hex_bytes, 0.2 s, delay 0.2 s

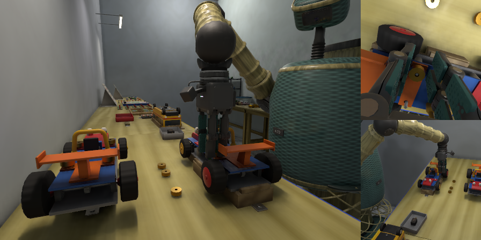R 74 143 439, 0 100 0, -31 0 95, 29. Camera 246, 0 18 98, 100 0 0

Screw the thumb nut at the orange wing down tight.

6E77F98028008007FFBE1
